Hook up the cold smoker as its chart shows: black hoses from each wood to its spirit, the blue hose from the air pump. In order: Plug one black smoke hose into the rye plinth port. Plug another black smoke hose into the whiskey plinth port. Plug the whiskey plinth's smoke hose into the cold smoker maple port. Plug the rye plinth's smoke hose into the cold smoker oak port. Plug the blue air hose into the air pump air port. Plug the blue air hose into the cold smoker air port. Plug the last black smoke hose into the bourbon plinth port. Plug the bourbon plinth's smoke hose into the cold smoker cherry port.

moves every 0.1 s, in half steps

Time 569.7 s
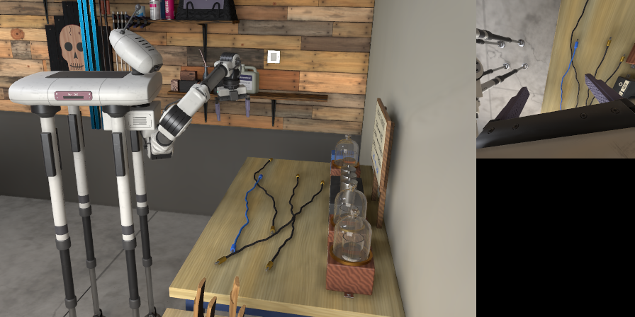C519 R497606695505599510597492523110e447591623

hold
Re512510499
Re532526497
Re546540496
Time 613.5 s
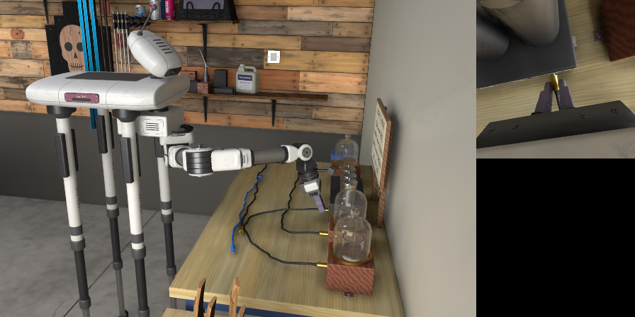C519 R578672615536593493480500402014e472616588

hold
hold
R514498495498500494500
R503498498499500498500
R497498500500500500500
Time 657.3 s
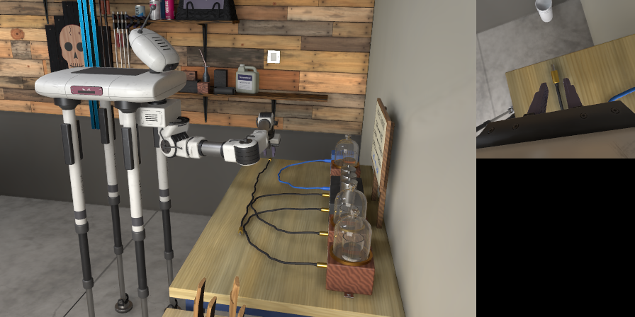C519 R540673773512590543597500474031e511631660

R504542517
R504532509
R501518504
hold
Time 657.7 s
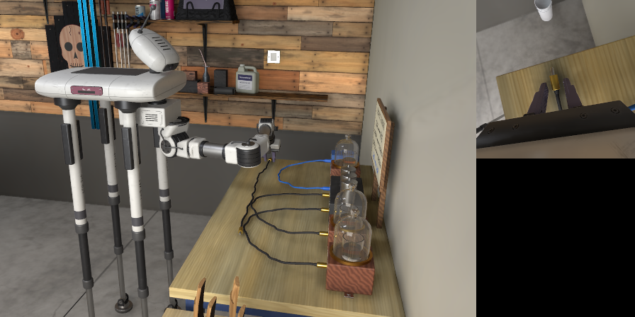C519 R541680775512590543597500474031e512634662

R500500500
R500500500500500500469
hold
hold
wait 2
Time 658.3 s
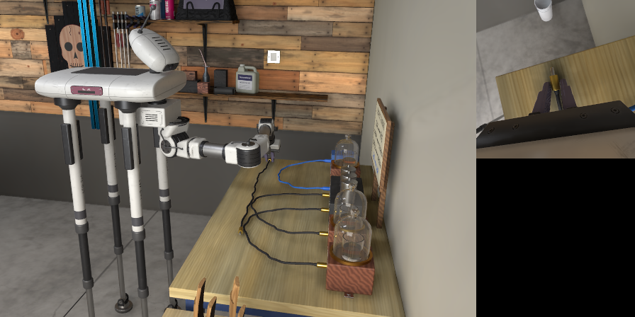C519 R541680775512590543597500474015e512634662

hold
hold
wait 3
R502484499
R502466496
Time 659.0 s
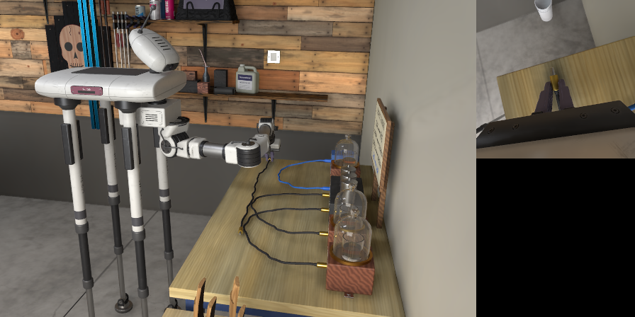C519 R541678775512590543597500474013e512634662

R510442486500506500500
R517434476500516500500
R526440461500528500500
R532458452500534500500
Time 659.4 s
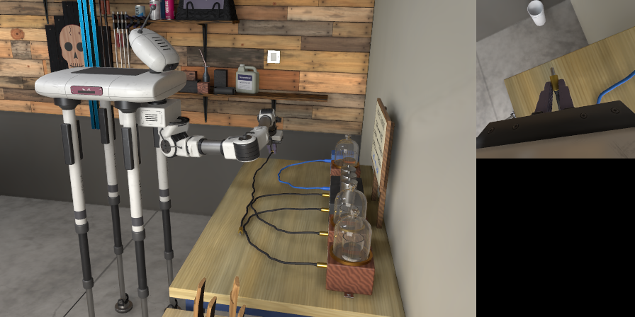C519 R545666770517590541592500462013e510627659

R536476447500538500500
R538486446501538502500
R539494445501538502500
R540498442500540500500
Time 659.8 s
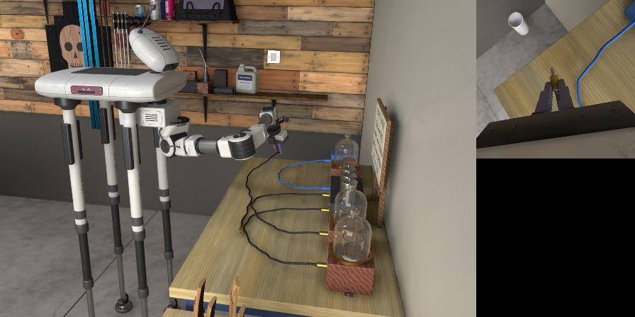C519 R552664759527589536579501439013e505623653

R538502443497540500500
R538504443498540501500
R538504443500538500500
R537504442500538500500
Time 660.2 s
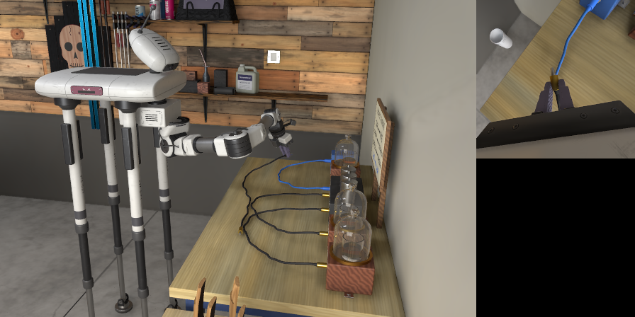C519 R560665747536589527560500420013e502620649

R537502442500538500500
R537502442500540500500
R537504442500540500500
R537504442500538500500
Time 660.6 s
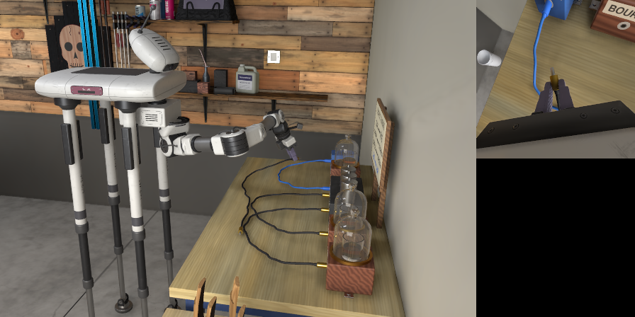C519 R567665736542589516536500407013e499618647

R538504443498538501500
R538504443498538501500
R538504443500540500500
R539506445500540500500
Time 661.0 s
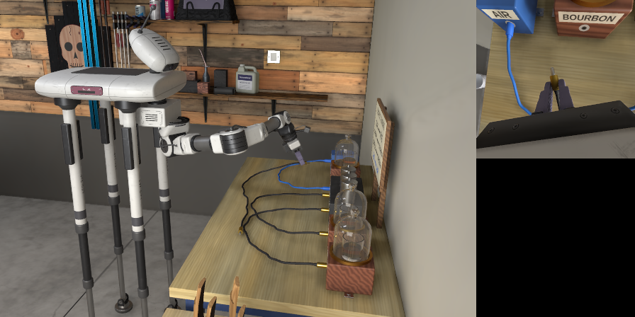C519 R575666724544590504510500400013e498616646

R540508446500538500500
R543512450500538500500
R551516454500534500500
R556520458500528500500
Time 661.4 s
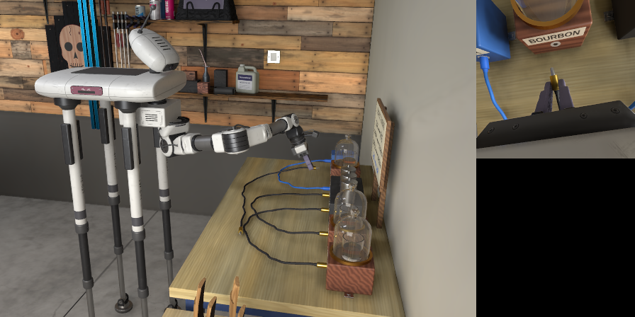C519 R585668715544590493485500401013e499616648

R549520469500516500500
R537516483
R520508493
hold
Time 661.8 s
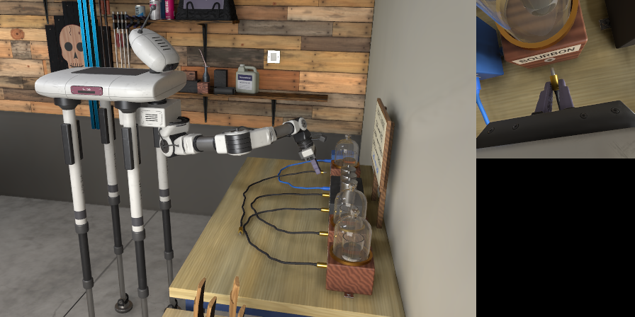C519 R591671711544590491480500402013e502618651

R500500500
hold
hold
R506500501
R512500499
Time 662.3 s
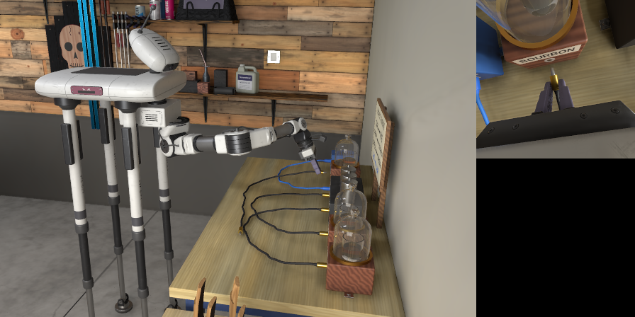C519 R591671711544590491480500402013e502618651

R516502498
R518502497
R518500497
R517500496
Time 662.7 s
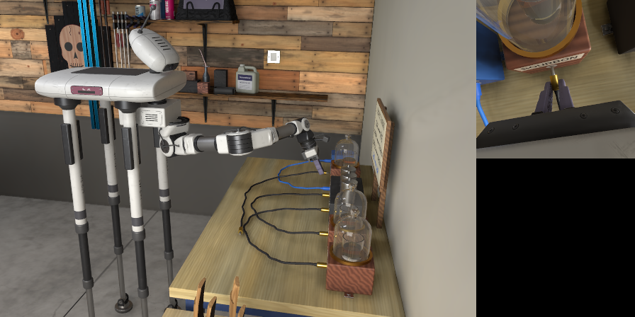C519 R595671711544590491480500402013e504619652

R518500494
R520500493499502498500
R523500491498502494500
R528500487499502491500
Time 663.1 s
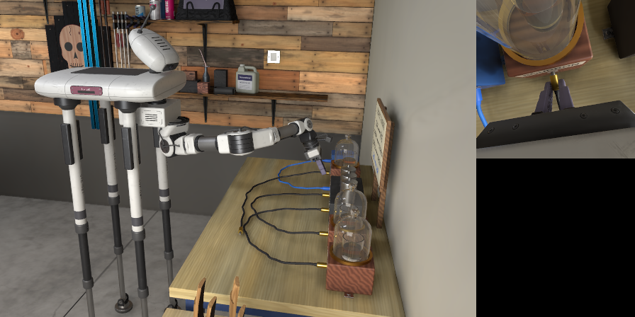C519 R597671710543590491480500402013e505619654

R531498485499502491500
R536498482499502491500
R534500483497502490500
R530498483
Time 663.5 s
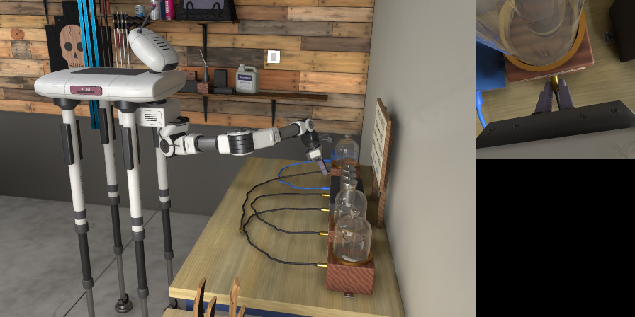C519 R599672710544589492481500402013e505620654

hold
hold
R513498491499502496500
R503498498500502500500
R497498500500502503500
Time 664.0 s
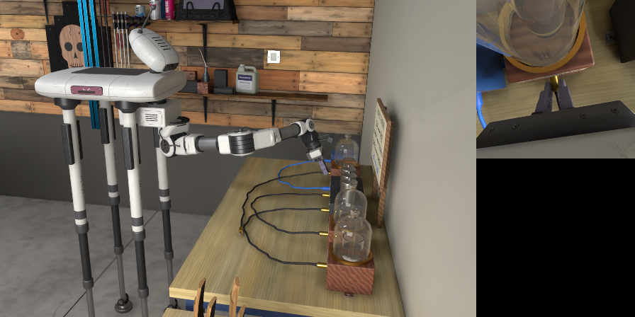C519 R599672710544590492480500402013e505620654

R496498501
R496498501
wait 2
R497498500500500500515
R500498497
hold
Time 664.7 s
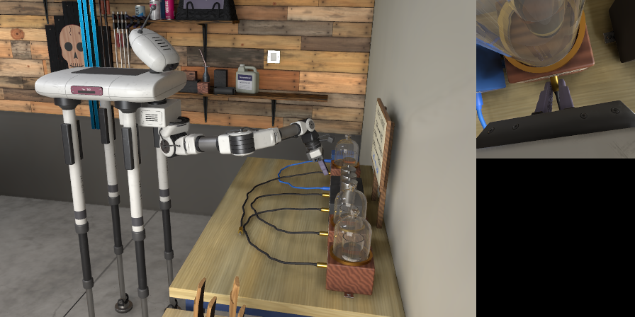C519 R599672710543590491480500402013e505620654

hold
hold
hold
hold
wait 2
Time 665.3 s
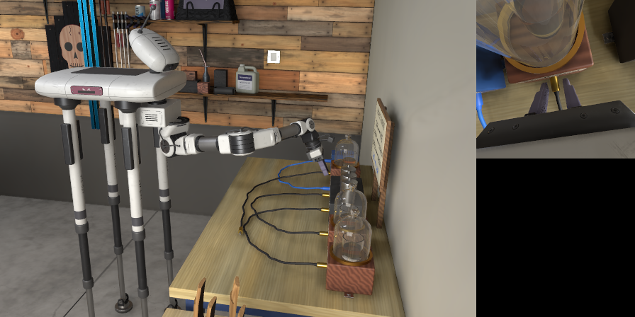C519 R599671710543590491480500402028e505620654

R487490502
R472476503
R449462494500502500500e473478473
R433456482500506500494e462478461
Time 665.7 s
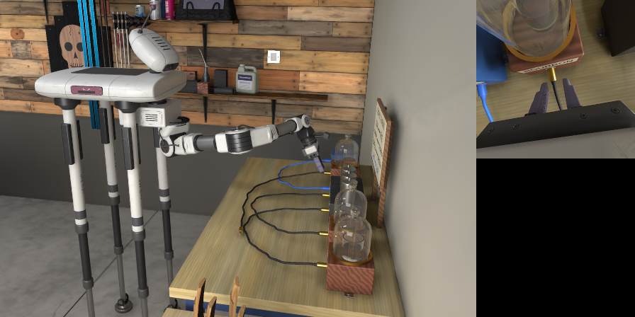C519 R592666709543590491479500402028e503617652

R420460457500514500500e446474448
R416470435501524502500
R419484415500532503500
R424492407501536504500
